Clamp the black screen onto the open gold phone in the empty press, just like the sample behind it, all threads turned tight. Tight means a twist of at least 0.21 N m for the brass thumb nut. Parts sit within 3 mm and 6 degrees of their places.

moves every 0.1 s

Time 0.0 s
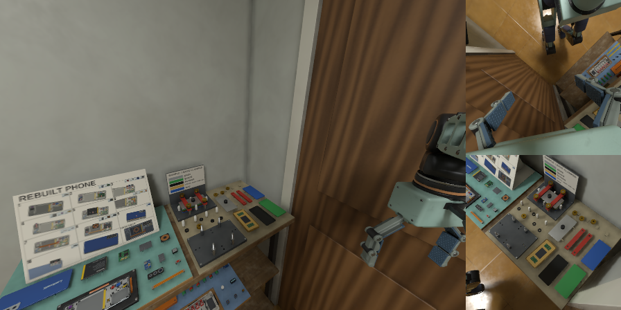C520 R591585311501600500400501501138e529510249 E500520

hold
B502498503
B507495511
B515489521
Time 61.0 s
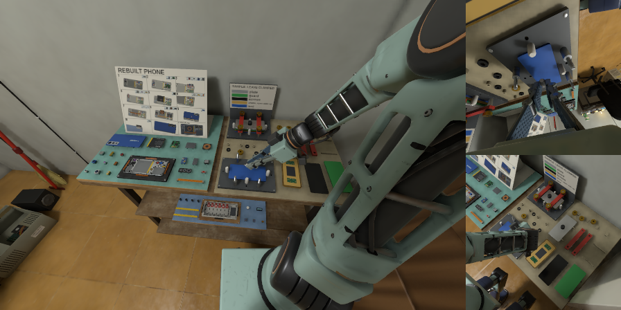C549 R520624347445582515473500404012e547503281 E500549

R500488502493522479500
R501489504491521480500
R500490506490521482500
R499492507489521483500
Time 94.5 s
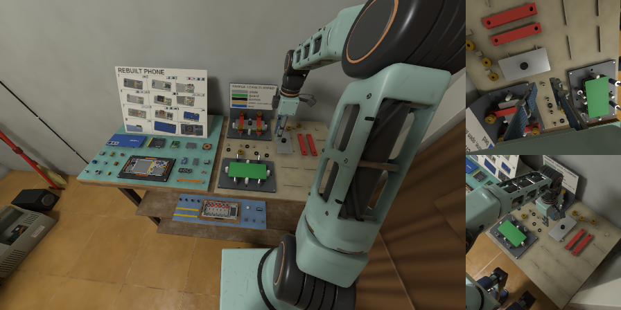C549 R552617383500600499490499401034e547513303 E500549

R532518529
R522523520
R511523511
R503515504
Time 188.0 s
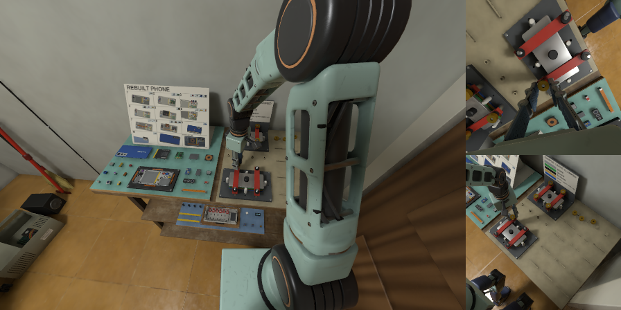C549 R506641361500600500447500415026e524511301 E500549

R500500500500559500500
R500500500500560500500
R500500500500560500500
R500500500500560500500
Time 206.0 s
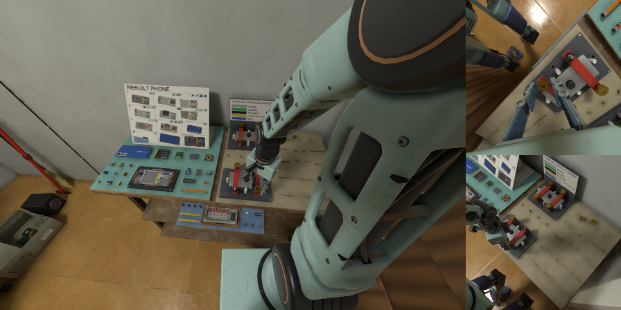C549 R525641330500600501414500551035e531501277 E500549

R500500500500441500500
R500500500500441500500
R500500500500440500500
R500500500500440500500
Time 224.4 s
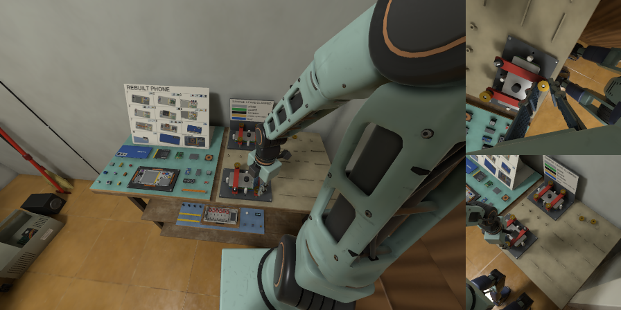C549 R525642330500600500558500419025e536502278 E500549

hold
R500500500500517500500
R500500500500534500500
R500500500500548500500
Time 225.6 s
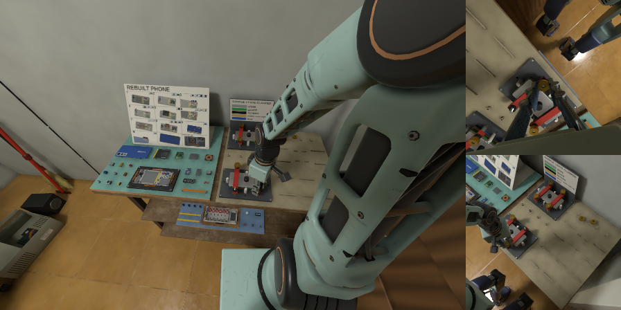C549 R525642330501600501442501419025e533501278 E500549

R500500501500548500500
R500500501500542500500
R500500501500529501500
R500500501500521501500
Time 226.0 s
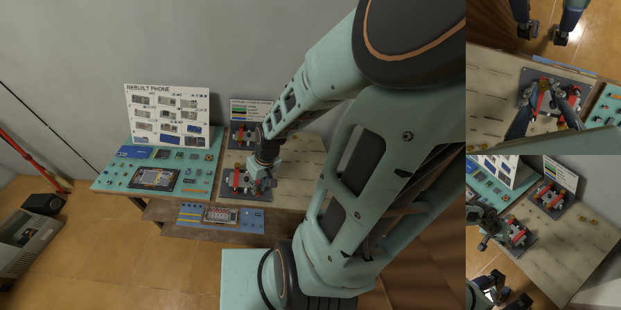C549 R525642330501600501409501458025e532501278 E500549

R500500501500520500500
R500500501500520500500
R500500501500522500500
R500500501500536500500
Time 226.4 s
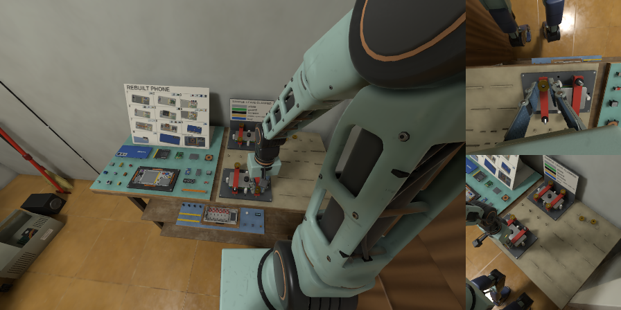C549 R525642330501600500401501488025e532501278 E500549

R500500501500548500500
R500500501500542500500
R500500501500528500500
R500500501500521500500
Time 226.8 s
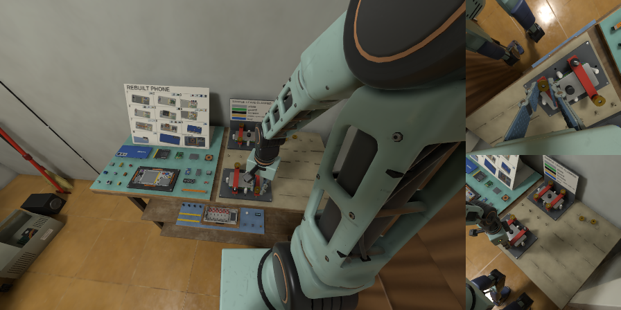C549 R525642330501600500412501548025e531501278 E500549

R500500501500520500500
R500500501500520500500
R500500501500521500500
R501500501500524500500
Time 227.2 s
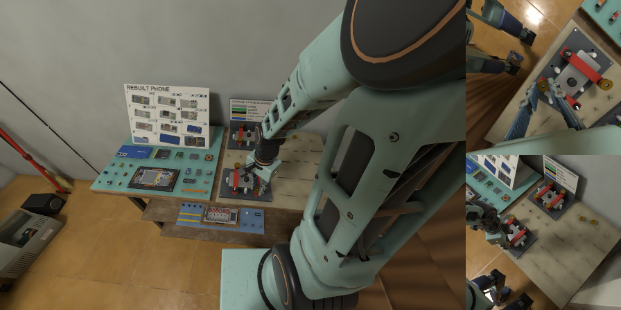C549 R525642330501600500431500573025e530501278 E500549

R501500501500527500500
R501500501500528500500
R501500501500529500500
R501500501500529500500
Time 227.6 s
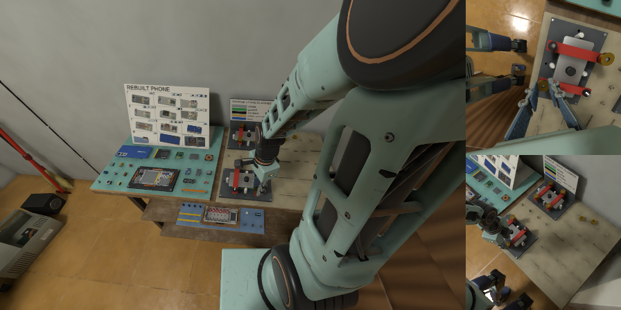C549 R525642330501600500467500594025e530501278 E500549

R501500501500528500500
R501500501500521500500
R500500500500490500500
hold
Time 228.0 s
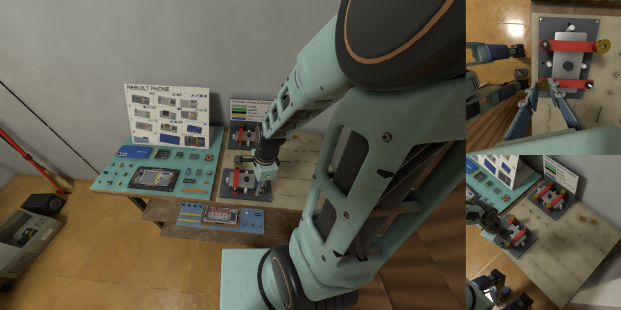C549 R525642330500600500480500598025e529501278 E500549

hold
hold
hold
R500500500500504500500
R500500500500510500500
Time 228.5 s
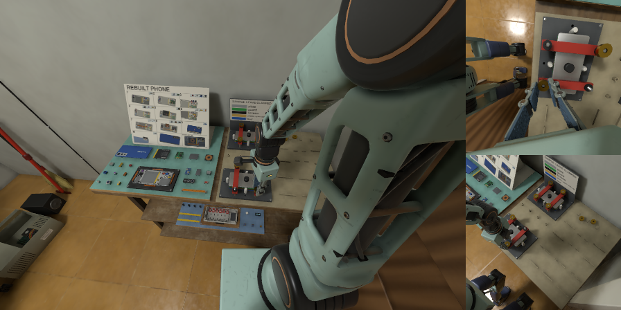C549 R525642330500600500475500597025e529501278 E500549

R500500500500512500500
R500500500500511500500
R500500500500507500500
R500500500500504500500
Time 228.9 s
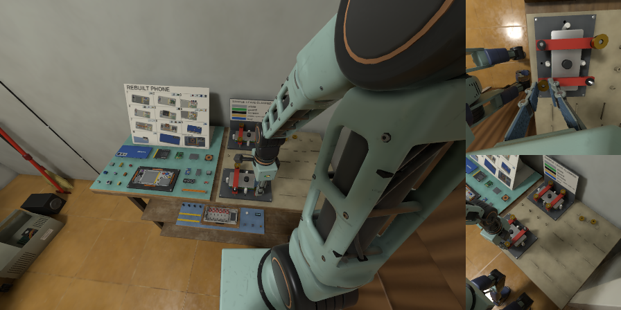C549 R525642330500600500488500599025e529501278 E500549

hold
hold
R500500500500501500511
hold
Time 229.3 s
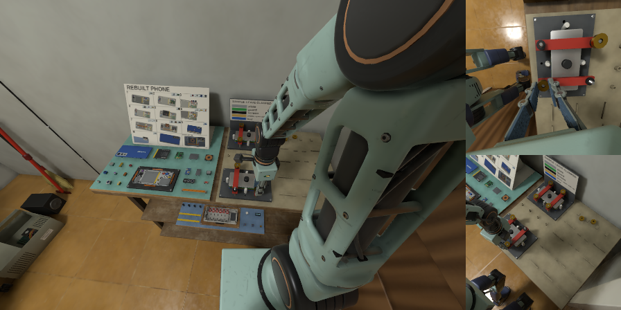C549 R525642330500600500489500599028e529501278 E500549

hold
hold
hold
hold
R500494500
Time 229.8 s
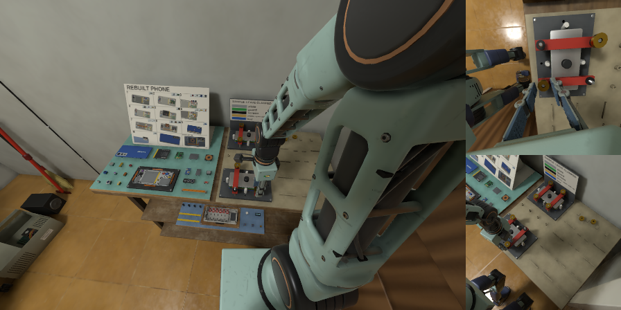C549 R525642330500600500490500599036e529501278 E500549

R502488503500498500500
R508486514500494500500
R516489529500488500500
R524493543500482500500
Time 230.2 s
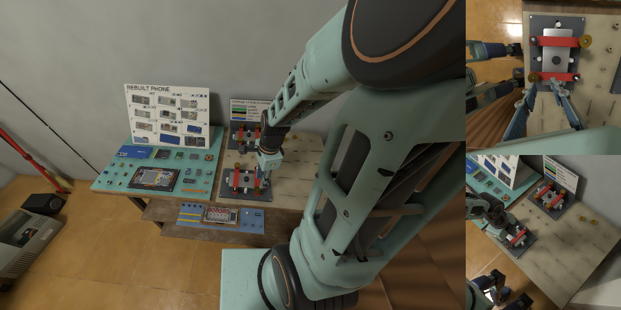C549 R530636338500600500477500597036e530501278 E500549

R528497551500478500500
R531499556500476500500
R531500557500475500500
R531500557501474499500
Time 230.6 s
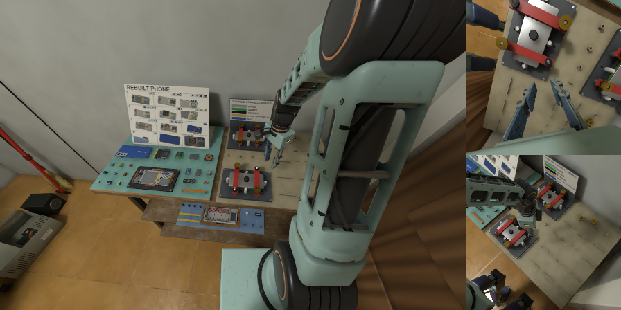C549 R542635359500600499448501586036e534507295 E500549

R531500556501475499503
R531500555501475500500
R531500556501475500500
R531500557502475500500
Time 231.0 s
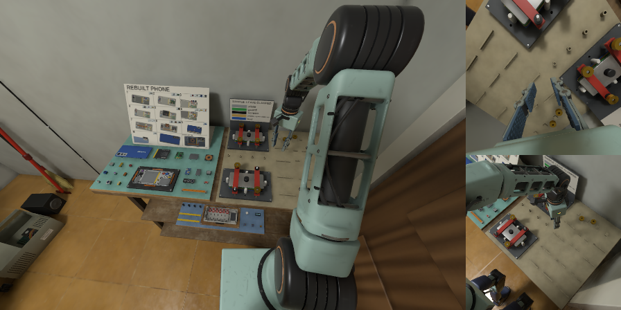C549 R557635386501600499418501557039e542518312 E500549

R530501556502475500500
R530503555501475500500
R530508555501476500500
R526520549502477500500
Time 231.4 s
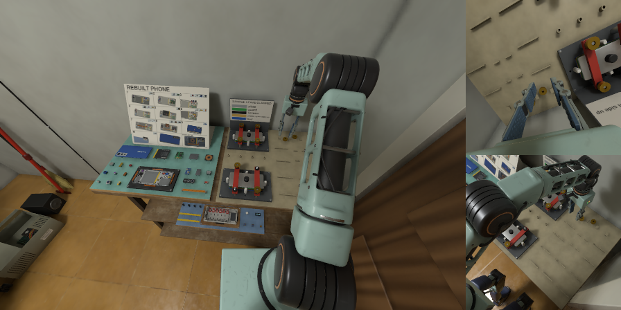C549 R571638409500600499403500524039e552536327 E500549

R521530538502480499500
R512530524501488499500
R504524511501495499500
R500514503
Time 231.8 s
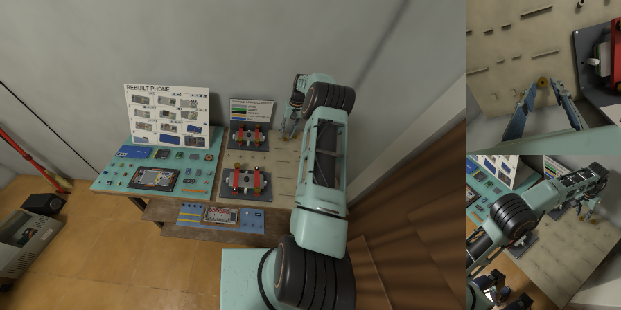C549 R576650418501600499400501508039e556554337 E500549

R499506501502500500500
hold
hold
hold
R500500500
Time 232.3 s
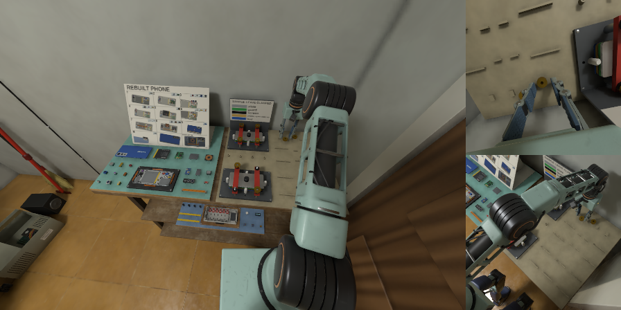C549 R576650418501600500400501508039e556554336 E500549

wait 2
R501504499
R502507499499501500500
R502509499
R501509500
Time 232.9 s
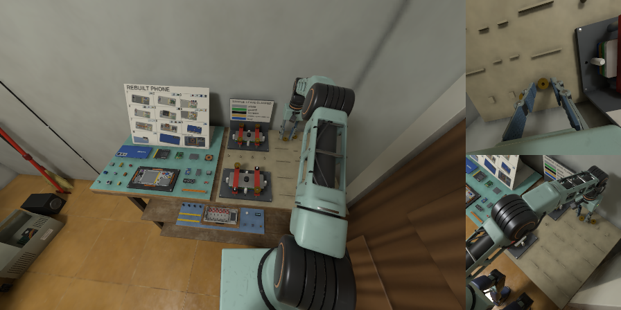C549 R576653417501600500400501509039e556555337 E500549

hold
hold
R500500500500500500461
hold
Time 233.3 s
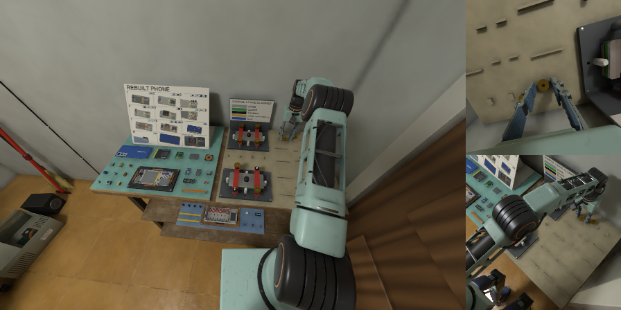C549 R576654417501600499400501509039e556556337 E500549

R500500500
hold
hold
hold
